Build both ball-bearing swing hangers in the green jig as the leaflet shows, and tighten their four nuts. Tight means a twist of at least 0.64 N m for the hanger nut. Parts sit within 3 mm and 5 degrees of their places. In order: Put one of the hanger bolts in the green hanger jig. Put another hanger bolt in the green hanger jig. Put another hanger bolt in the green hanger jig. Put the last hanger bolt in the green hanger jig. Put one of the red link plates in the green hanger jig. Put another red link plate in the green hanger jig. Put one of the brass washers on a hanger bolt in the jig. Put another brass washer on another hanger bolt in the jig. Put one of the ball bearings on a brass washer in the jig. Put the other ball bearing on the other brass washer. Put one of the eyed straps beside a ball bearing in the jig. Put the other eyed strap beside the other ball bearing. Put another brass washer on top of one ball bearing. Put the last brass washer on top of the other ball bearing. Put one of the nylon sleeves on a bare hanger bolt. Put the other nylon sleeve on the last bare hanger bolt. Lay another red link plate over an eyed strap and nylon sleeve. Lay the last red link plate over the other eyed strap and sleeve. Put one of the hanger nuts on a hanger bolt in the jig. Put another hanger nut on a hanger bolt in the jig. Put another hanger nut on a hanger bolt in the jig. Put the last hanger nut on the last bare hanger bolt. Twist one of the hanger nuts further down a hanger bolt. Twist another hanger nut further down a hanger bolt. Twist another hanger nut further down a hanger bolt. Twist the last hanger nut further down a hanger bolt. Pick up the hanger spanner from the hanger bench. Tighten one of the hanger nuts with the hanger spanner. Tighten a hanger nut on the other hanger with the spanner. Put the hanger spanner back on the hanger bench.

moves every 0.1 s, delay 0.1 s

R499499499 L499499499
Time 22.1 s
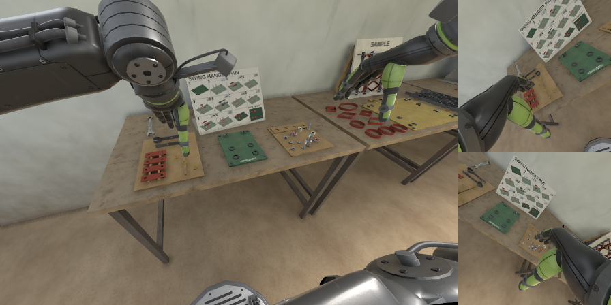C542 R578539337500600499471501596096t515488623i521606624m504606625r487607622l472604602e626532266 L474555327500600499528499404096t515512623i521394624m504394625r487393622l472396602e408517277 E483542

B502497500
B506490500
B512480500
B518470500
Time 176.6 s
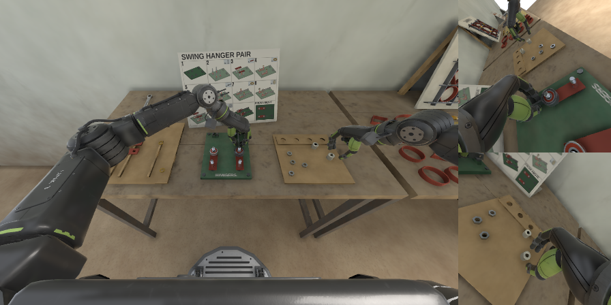C550 R598605339501600499475501597032t515524624i524570625m507571625r490540566l479539560e634549246 L511608353503600498400503496012t515466624i523439625m507439625r490458557l478459552e425566311 E500550

L499497499t500501500
L499486499r500500503l500500503
L498474499t500506500i500494500m500494500r500500502l500500502
L495470500500499500500t500516500i500484500m500484500r500500502l500500502
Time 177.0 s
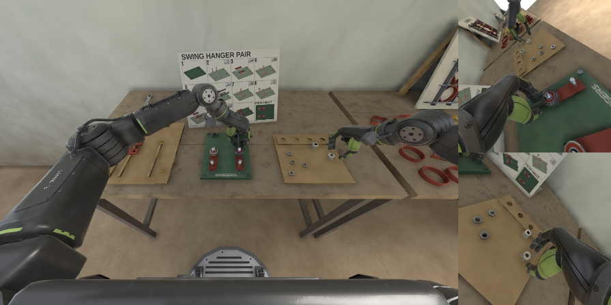C550 R598605339501600499475501597032t515524624i524570625m507571625r490540566l479539560e634549246 L511605353503600498400503496016t515469624i524438625m506438625r490459563l478460557e424564311 E500550

L488473502500498500500
L472482507500494500500r500500502e483488497
L457490512500490501500m500496500l501501501e472493491
L451495513500489500500r500501501e469497488
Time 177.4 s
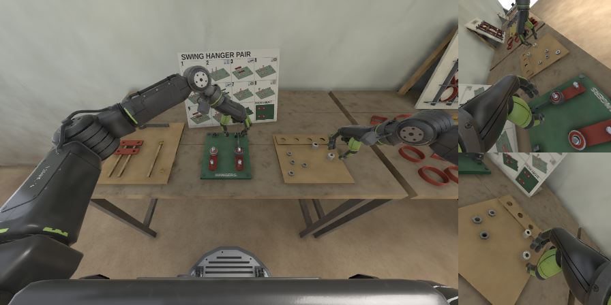C550 R598605339501600499475501597032t515524624i524570625m507571625r490540566l479539560e633549246 L500595356502600499401502487047t515484624i524422625m506422625r490459566l478461559e416559309 E500550

L451496513500489500500e470496487
L451497514500489501500
L451498514500489501500
L451499514500489500500
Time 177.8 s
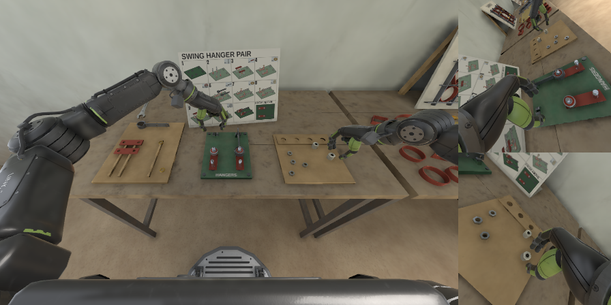C550 R598604339501600499475501597032t515524624i524570625m507571625r490540566l479539560e634549246 L479594363502600499404502471048t515485624i524422625m506422625r490460566l479461560e404558303 E500550

L451500513499489500500
L451500514500489501500
L450500514500489501500e484497488
L451501513500490501500e486496489
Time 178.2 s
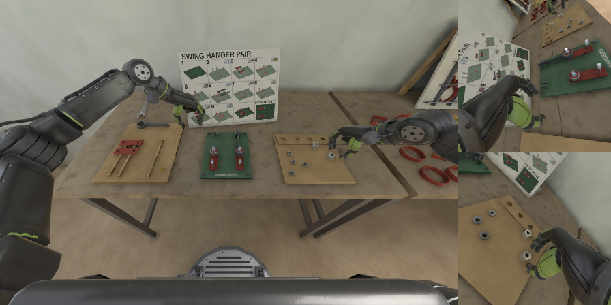C550 R598604339501600499475501597032t515524624i524570625m507571625r490540566l479539560e634549246 L461594369502600499410501457048t515485624i524422625m506422625r490460566l479461560e396558298 E500550

L451502514500489501500e488497490
L452504514500489500500e491501492
L451503514501489500500e492501493
L451504514501489501500e494498495
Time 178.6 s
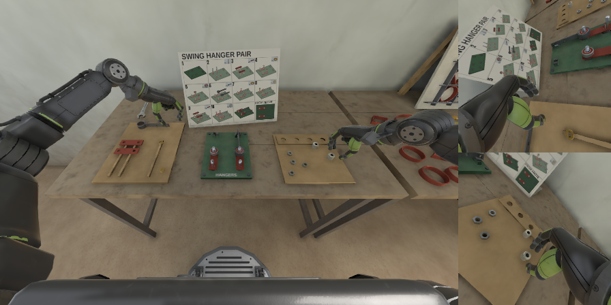C550 R598605339501600499475501597032t515524624i524570625m507571625r490540566l479539560e634549246 L439596375502600499418501443048t515485624i524422625m506422625r490460566l479461560e392558294 E500550

L452506514500489501500
L452506514500489501500
L453507514500489501500
L454507513501490501500
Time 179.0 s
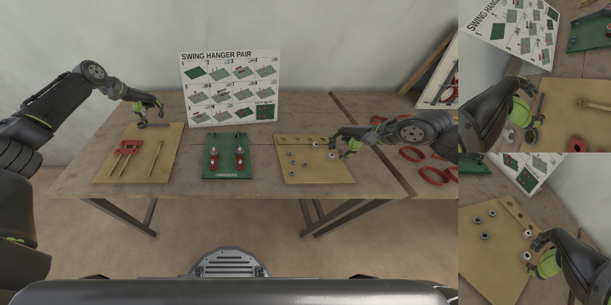C550 R598604339501600499475501597032t515524624i524570625m507571625r490540566l479539560e634549246 L418599382501600499429500430048t515485624i524422625m506422625r490460566l479461560e392557294 E500550

L458508512501491501500
L470512508500493501500
L486513504
L495509501
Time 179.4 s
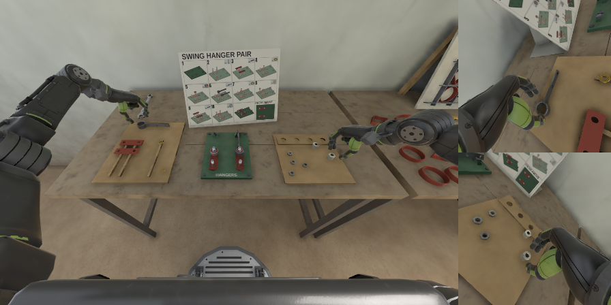C550 R598604339501600499475501597032t515524624i524570625m507571625r490540566l479539560e634549246 L403604387500600499437499422048t515485624i524422625m506422625r490460566l479461560e395558296 E500550

L499502500501499500500
hold
hold
hold
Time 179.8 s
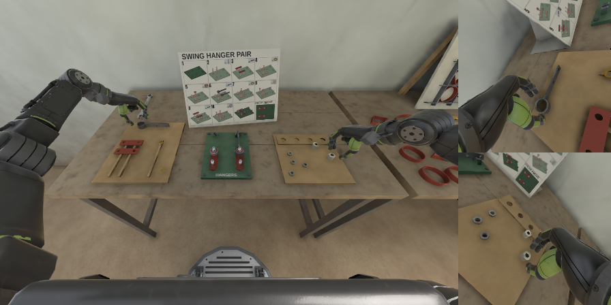C550 R598604339501600499475501597032t515524624i524570625m507571625r490540566l479539560e634549246 L402605387500600500438500421048t515485624i524422625m506422625r490460566l479461560e395559296 E500550

hold
L501505497500502500500
L502512496500503501500
L501514497
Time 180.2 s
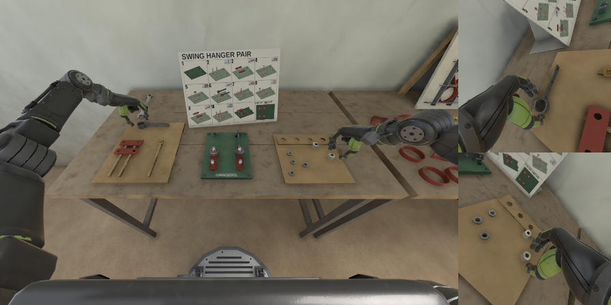C550 R598604339501600499475501597032t515524624i524570625m507571625r490540566l479539560e634549246 L403608387500600500436499423048t515485624i524422625m506422625r490460566l479461560e394560296 E500550

L500511498500501500500
L500505499
hold
hold
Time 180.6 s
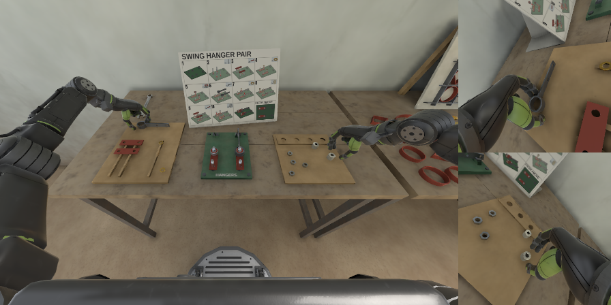C550 R598604339501600499475501597032t515524624i524570625m507571625r490540566l479539560e634549246 L403611386500600500436499423048t515485624i524422625m506422625r490460566l479461560e395562296 E500550

L500499499t500494500i500505500m500505500
hold
Li500505500
Lt500496500i500505500m500505500
L500499499t500496500i500505500m500505500
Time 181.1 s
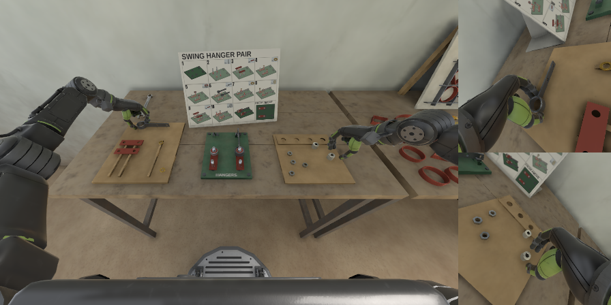C550 R598604339501600499475501597032t515524624i524570625m507571625r490540566l479539560e634549246 L403611386500600500436499423037t515479624i524428625m506426625r490460566l479461560e395562296 E500550

Lt500496500i500505500m500505500
Lt500501500i500505500m500499500
Lt501492498i499504499m500504499
Lt502474493i498511497m499512496r500499498l500500498
Lt503466488i498514495m499516494r500500497
Lt503468489l501500497
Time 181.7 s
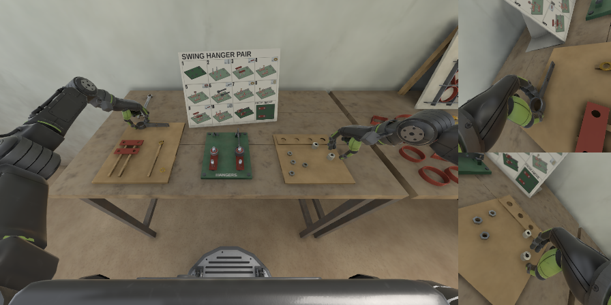C550 R598604339501600499475501597032t515524624i524570625m507571625r490540566l479539560e634549246 L403611386500600500436499424030t515476624i524432625m506429625r490460564l479461558e395562296 E500550

Li498516495m500516494r500500497
Lr500500497l501499497
L500497499r500500497
L500495499r500500497l500500498
L500491499r500500497l500500498
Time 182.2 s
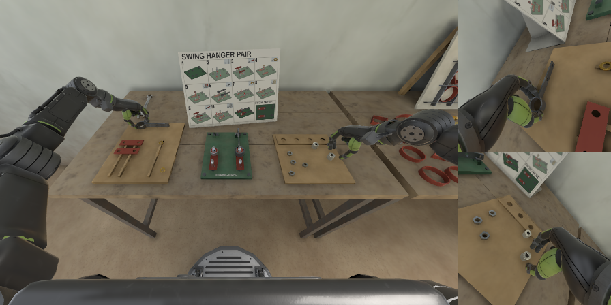C550 R598604339501600499475501597032t515524624i524570625m507571625r490540566l479539560e634549246 L403611386499600499436499424030t515476624i524432625m506429625r490460560l479460555e395562296 E500550

L500488499
L500490499
Lt504467488i498517495m500517494r499499498l500499498
L500498499t504463486i497519494m500519493
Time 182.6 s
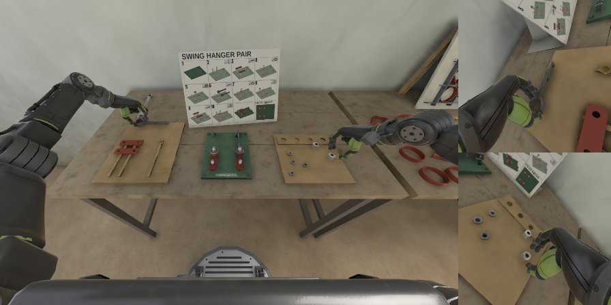C550 R598604339501600499475501597032t515524624i524570625m507571625r490540566l479539560e634549246 L403608386499600500436499424030t515476624i524432625m506429625r490460558l479460553e395560296 E500550

Lt505460483i497521493m500521492
Lt505458481i497522492m499522491r500499499l500499499
Lr500498499
L501498499
hold
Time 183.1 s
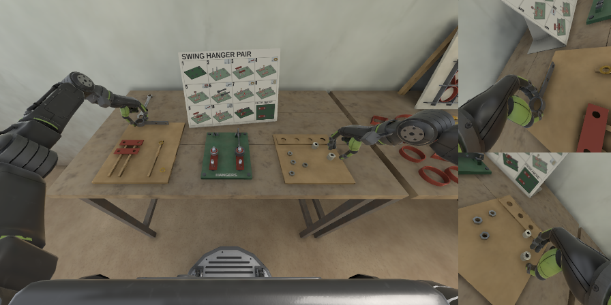C550 R598604339501600499475501597032t515524624i524570625m507571625r490540566l479539560e634549246 L403608386499600499436499423029t515475624i524432625m505430625r490458556l478459551e395560296 E500550

hold
hold
L506487495500497500500e491494493
L514477492500493500500e483490484
L524478486501488499500e477492478
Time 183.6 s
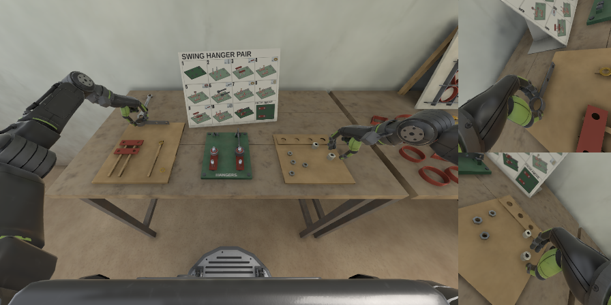C550 R598605339501600499475501597032t515524624i524570625m507571625r490540566l479539560e634549246 L406603385499600500440499420029t515475624i524432625m505430625r490458556l478459551e391558292 E500550

L532486482500484499500
L538490479500480499500
L544490478501478499500
L547490477501477498500
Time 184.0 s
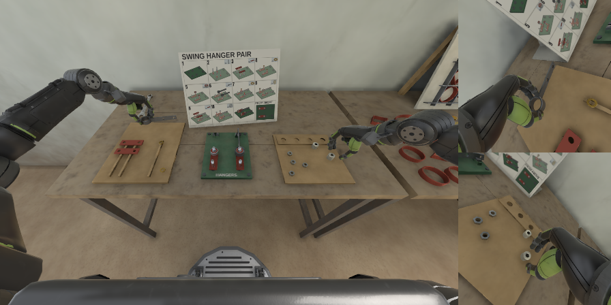C550 R598605339501600499475501597032t515524624i524570625m507571625r490540566l479539560e634549247 L419599378499600500460500408029t515475624i524432625m505430625r490458556l478459551e383556284 E500550

L548491476500476498500
L548492476500475498500
L547492477500475498500e514493518
Re500500500 L547493477500475498500
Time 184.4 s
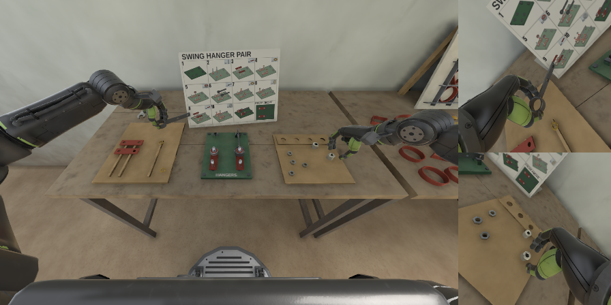C550 R598604339501600499475501597032t515524624i524570625m507571625r490540566l479539560e634550247 L440595368501600501495502400029t515475624i524432625m505430625r490458556l478459551e386553288 E500550

L546494476500475499500
L546495477500476498500
L546498477500476498500
L547498476499475498500
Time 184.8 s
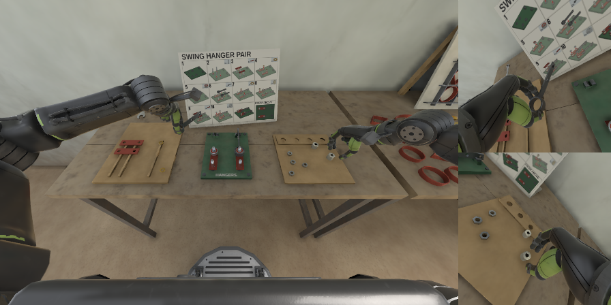C550 R598605339501600499475501597032t515524624i524570625m507571625r490540566l479539560e634549247 L463593357502600503536502407029t515475624i524432625m505430625r490458556l478459551e399552300 E500550

Re500500500 L548499476499475498500e553490531
L545500477499477499500e555479526
L540500479499479499500e551477519
L531504483499483499500e541482512
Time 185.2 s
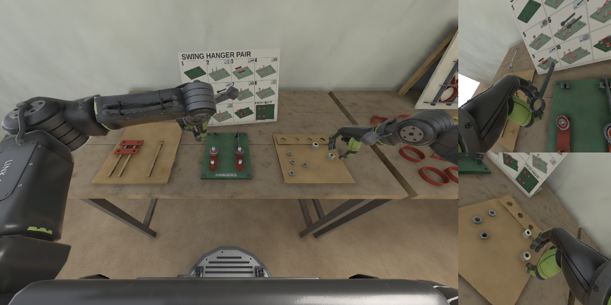C550 R598605339501600499475501597032t515524624i524570625m507571625r490540566l479539560e634550247 L480594348503600504563501422029t515475624i524432625m505430625r490458556l478459551e421546311 E500550

L518511489500489499500e527489506
L509516494500494499500e515494503
L502520497t504459481i496523492l500499500e510498502
L500515499e506498501
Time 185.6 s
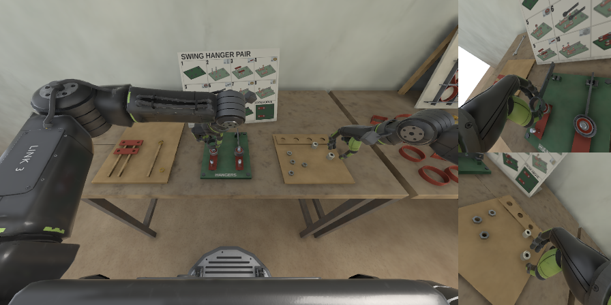C550 R598604339501600499475501597032t515524624i524570625m507571625r490540566l479539560e633549247 L488599344503600504574500433029t515475624i524432625m505430625r490458556l478459551e429542313 E500550

L499507499e503497500
hold
hold
hold
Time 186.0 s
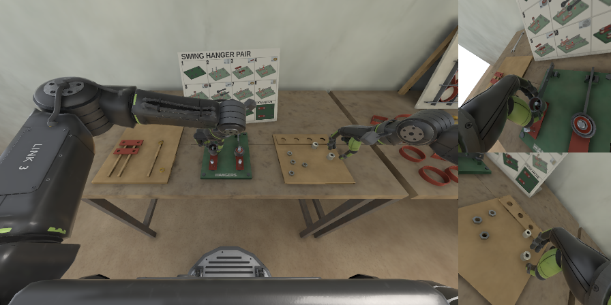C550 R598604339501600499475501597032t515524624i524570625m507571625r490540566l479539560e634549247 L488603344503600504574500432029t514475624i523432625m505430625r490457556l478458551e430541313 E500550

hold
L499499500
L498499500
hold
hold
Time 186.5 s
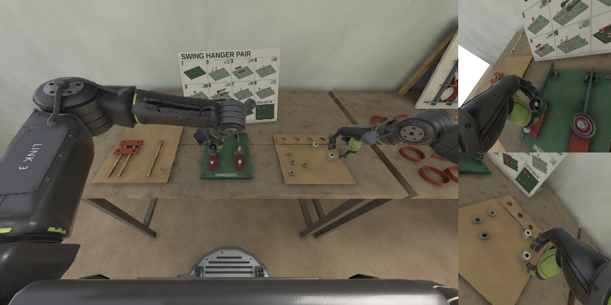C550 R598604339501600499475501597032t515524624i524570625m507571625r490540566l479539560e634549247 L488603344503600504574500432029t514475624i523432625m505430625r490457556l478458551e430541313 E500550

hold
L499500500
L499501500e503495500
L499502500500501500500e501490499
L499501499e501491499
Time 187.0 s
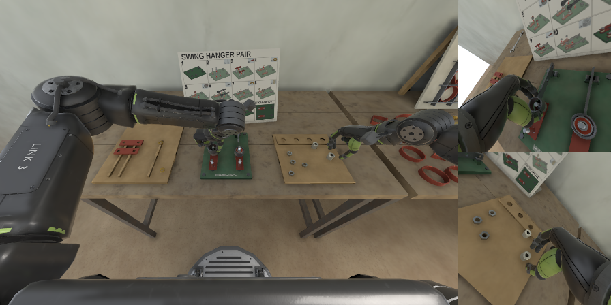C550 R598605339501600499475501597032t515524624i524570625m507571625r490540566l479539560e634549246 L487604344503600504573500432029t514475624i523432625m505430625r490457556l478458551e430539313 E500550

L498501498
L498501499
L499502500
L499502499
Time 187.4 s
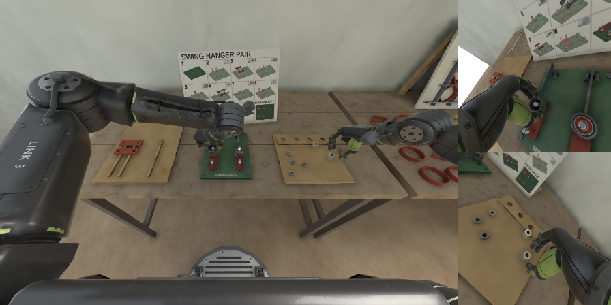C550 R598605339501600499475501597032t515524624i524570625m507571625r490540566l479539560e634549247 L487605344503600503573500432029t514475624i523432625m505430625r490457556l478458551e430539313 E500550

hold
hold
hold
L499502499
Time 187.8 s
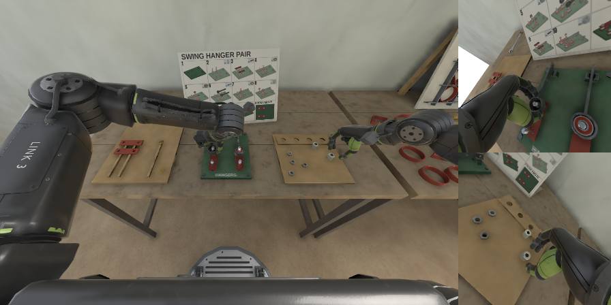C550 R598605339501600499475501597032t515524624i524570625m507571625r490540566l479539560e634549247 L487605344503600503573500432029t514475624i523432625m505430625r490457556l478458551e430539313 E500550

L499505499
L499506499
L499506499
Lt503459482
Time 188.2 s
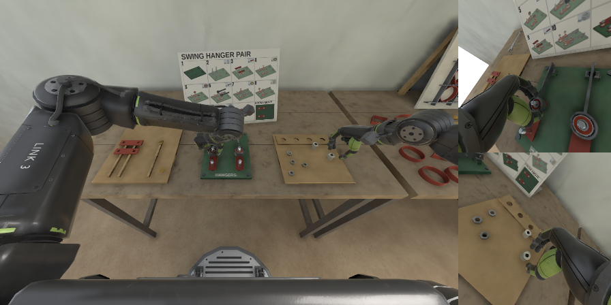C550 R598605339501600499475501597032t515524624i524570625m507571625r490540566l479539560e634549247 L487608344503600503573500432029t514475624i523432625m505430625r490457556l478458551e430541313 E500550

L499500499
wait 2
Lt503468488i498518494m501517493
Lt501489497i499506498m501506498
Lt500501500i500499500m500499500
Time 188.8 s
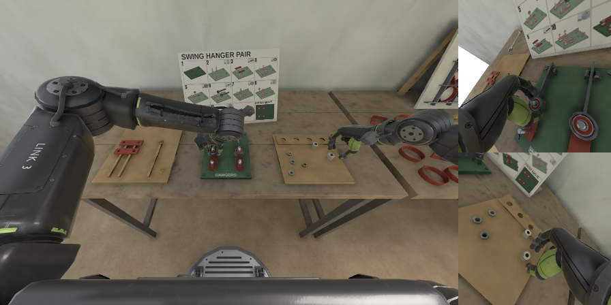C550 R598605339501600499475501597032t515524624i524570625m507571625r490540566l479539560e634549247 L487608344503600504573500432030t513476624i523432625m505430625r490457556l478458551e430541313 E500550

Lt500503500i500497500m499497500
Lt500504500i500495500m499495500
L499500499t501509500i500490500m500490500r500500503l501502502
Lm501493500r500501504l500501503
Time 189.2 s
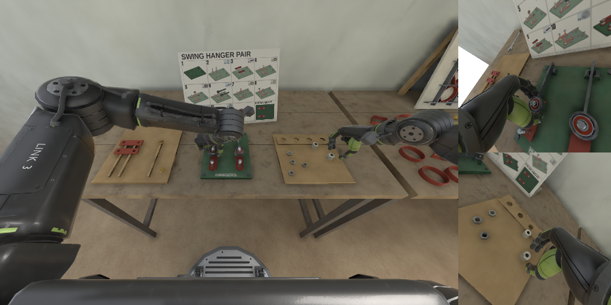C550 R598605339501600499475501597032t515524624i524570625m507571625r490540566l479539560e634549247 L487608344503600503573500432045t514483624i523424625m504422625r490458557l478459552e430541313 E500550

Lt501504500i501496500m502499500r500502507l500501504
L499497499t501500500r500501504l500501503
L499488499t501498500i500502500r500499504l501503504
L499478499i500501500r500500502l501502503
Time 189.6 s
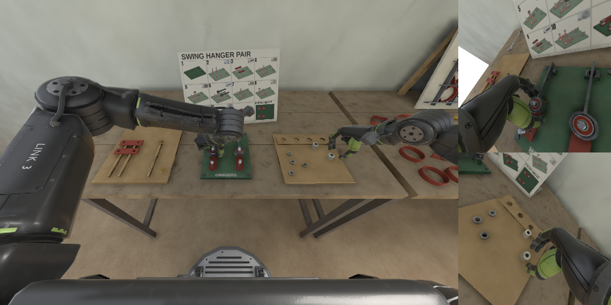C550 R598605339501600499475501597032t515524624i524570625m507571625r490540566l479539560e634549247 L487607344503600503573500432047t515485624i524422625m506423625r490459563l478460556e430540313 E500550

L498474499r500500502l501501504e498484497
L495473499l501500502e496478495
L486471499r500501501e489472491
L477471499r500501501l500499501e481474488
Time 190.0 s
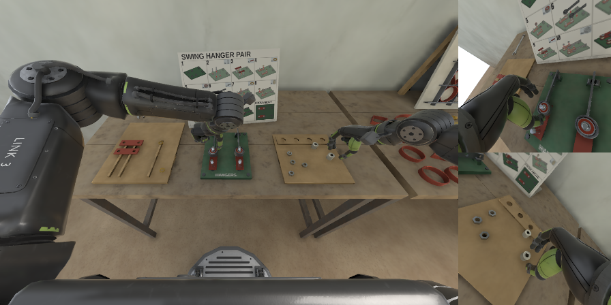C550 R598605339501600499475501597032t515524624i524570625m507571625r490540566l479539560e633549247 L484595344503600504573500432046t515484624i524422625m506423625r490459565l479462559e427531311 E500550

L477475499
L482481499r500500501
L490489499
hold
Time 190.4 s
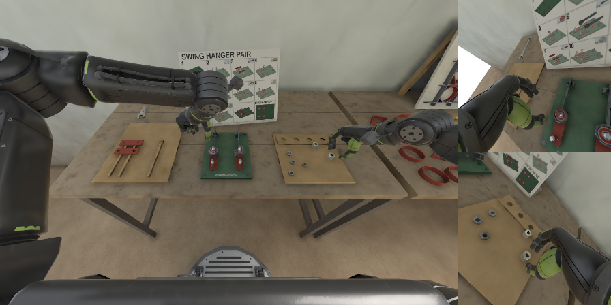C550 R598604340501600499475501597032t515524624i524570625m507571625r490540566l479539560e634549247 L477587344503600504573500432046t515484624i524422625m506423625r490460566l479461560e420526307 E500550

L500499500
hold
L499499499
Lt500503501i499496501m500504498
Lt500511502i497487502m499520488
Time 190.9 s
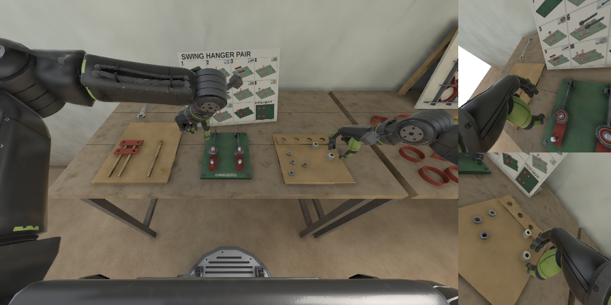C550 R598605339501600499475501597032t515524624i524570625m507571625r490540566l479539560e634549247 L477587344503600503573500432046t515484624i524422625m506423625r490460566l479461560e420526307 E500550

Lt500521500i495479500m499528472
Lt500524498i494478498m500528458
Lt500518497i494484496m501515463
hold
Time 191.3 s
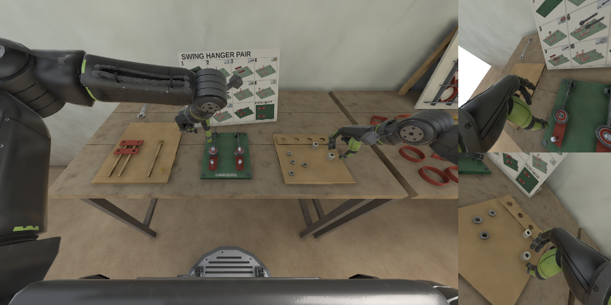C550 R598605339501600499475501597032t515524624i524570625m507571625r490540566l479539560e634549247 L477587344503600503573500432067t515509624i517396625m506456584r490460566l479461560e420526307 E500550

Li498498499m501501491
Lm500500497
hold
hold
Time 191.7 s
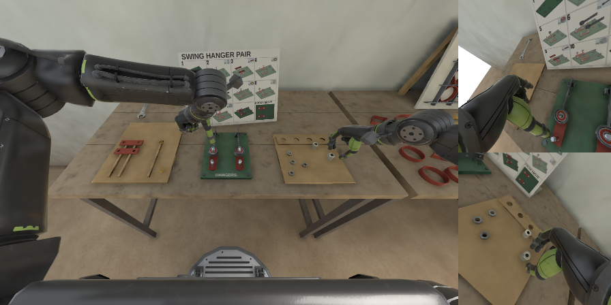C550 R598605339501600499475501597032t515524624i524570625m507571625r490540566l479539560e634549247 L477587344503600503573500432070t515512623i515396624m506456575r490460566l479461560e420526307 E500550

hold
L487502502500506500500t500487502i500507501
L474506506500513500500t500484500i500512501
L461510509500518501500t500484497i500512500
L455513512500522501500t500488491
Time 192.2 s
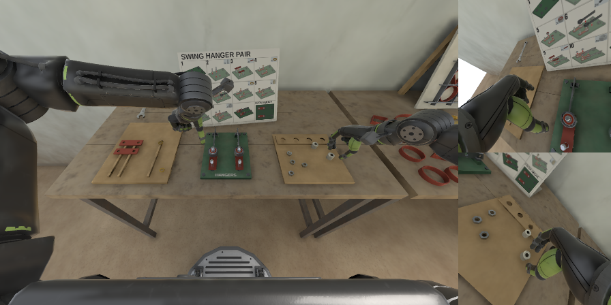C550 R598605339501600499475501597032t515524624i524570625m507571625r490540566l479539560e634549247 L465590348503600502557500418047t515495622i515410626m506456575r490460566l479461560e408528302 E500550

L452515513500524501500t501488484i500508489e451513470
L452516512500524501500t501489486i501512482e454514466
L453518512500524501500t501488491i501511484e459517465
L454520512500523502500t501490496i501509491
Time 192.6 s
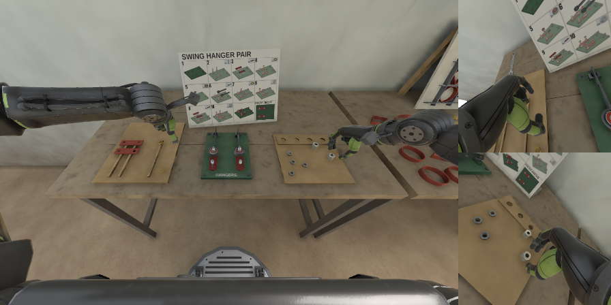C550 R598605339501600499475501597032t515524624i524570625m507571625r490540566l479539560e634549247 L445598354501600500524500403026t516481607i516423609m506456575r490460566l479461560e388535288 E500550

L457519512500521501500t500496499i500502498
L463519510499519501500t500495498i501507498m500500498r500500499l500500498
L475518507500513501500t500499500i501505500m500500499r500501500l500500499
L487517503500506500500
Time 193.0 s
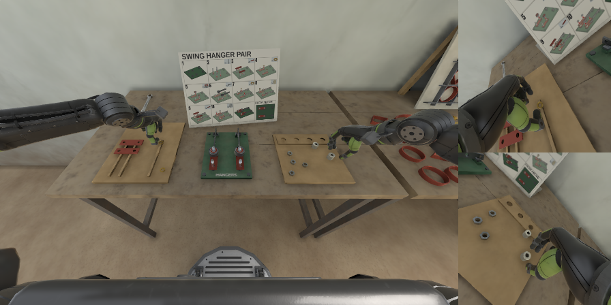C550 R598604340501600499475501597032t515524624i524570625m507571625r490540566l479539560e634549247 L432606358500600499501499400018t517476606i517429607m506456573r490460566l479461559e380541279 E500550

L496510500500502500500i500502501m500500501r500500501l500500501
Lt500497499i500505499m501500500r500499500l501500500
Lt501489496i502512495m500500497r500500498l501500498
Lt500498499i500503499m500501500r500500499l501500500
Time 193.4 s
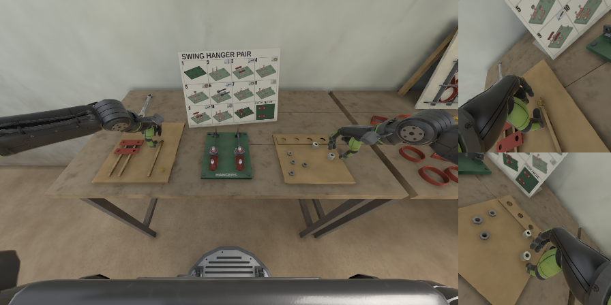C550 R598604340501600499475501597032t515524624i524570625m507571625r490540566l479539560e634549247 L431609358500600499499499400012t517473605i518435606m507456573r490460566l479461559e379543278 E500550

Lt500503501i499496501m500500501r500500501l500500501
Lr500500501
hold
hold
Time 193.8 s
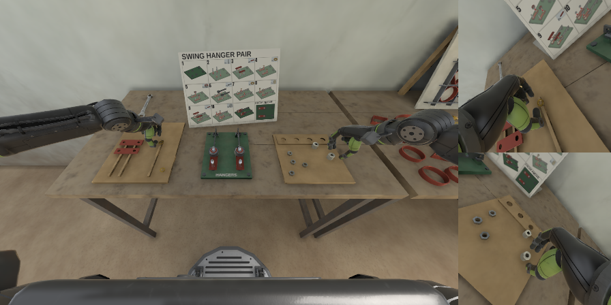C550 R598604340501600499475501597032t515524624i524570625m507571625r490540566l479539560e634549247 L431609358500600499499499400017t517476606i517431607m507456574r490460566l479461560e379543278 E500550

hold
L502507501
L503514502
L502515501
L501510500e501501502
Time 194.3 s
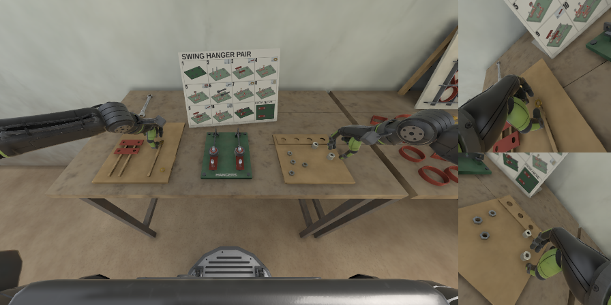C550 R598604340501600499475501597032t515524624i524570625m507571625r490540566l479539560e634549247 L432614359500600499499499400017t517476606i517431607m507456574r490460566l479461560e380544280 E500550

L500505499e500499500
Le500498500
hold
Lt500495500
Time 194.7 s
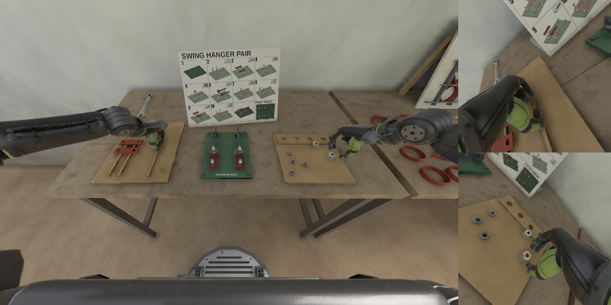C550 R598604340501600499475501597032t515524624i524570625m507571625r490540566l479539560e634549247 L432615359500600499499499400017t517476606i517430607m507456574r490460566l479461560e380544281 E500550

hold
hold
hold
hold
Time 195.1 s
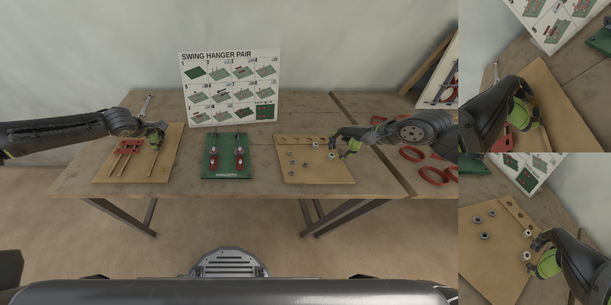C550 R598604340501600499475501597032t515524624i524570625m507571625r490540566l479539560e634549247 L432615359500600499499499400012t517471606i517430607m507456574r490460566l479461560e380544281 E500550

hold
Lt500502500i500501500
Lt500500499i500504499m500500497r500500498l500500498
L500499499r500500497
L500496499t501498499i501504499m500500497l501500497
L500492499i501504499m500500497r500500497l501500497
L499488499t500498500i500503500m500500497r500500497
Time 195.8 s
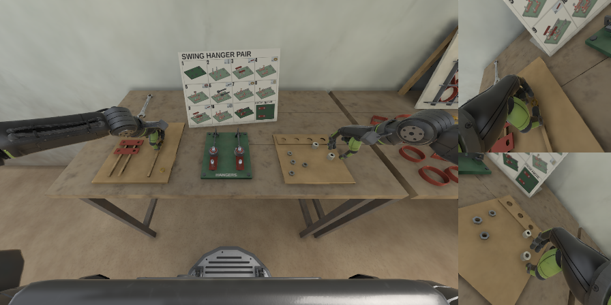C550 R598604339501600499475501597032t515524624i524570625m507571625r490540566l479539560e634549247 L432614359500600499499499400010t517470605i518434607m507456571r490460563l479461557e380543280 E500550

L499488499t500498500i500502500m500500497r500500497l500500498
L500492499t500498501i500503501m500500505r500500504l500500504
Lt500498501i500504501
Lt500498501
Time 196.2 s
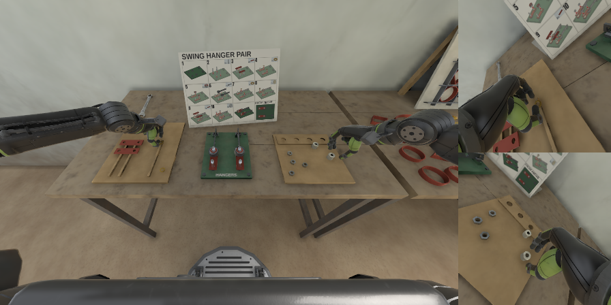C550 R598604340501600499475501597032t515524624i524570625m507571625r490540566l479539560e634549247 L432611359500600499499499400006t518468605i518437607m507457571r491460563l479461557e380542280 E500550

Lt500497501i501504501l500500501
Li501505500
Lt500501500i501505500
Lt500503500i500505500
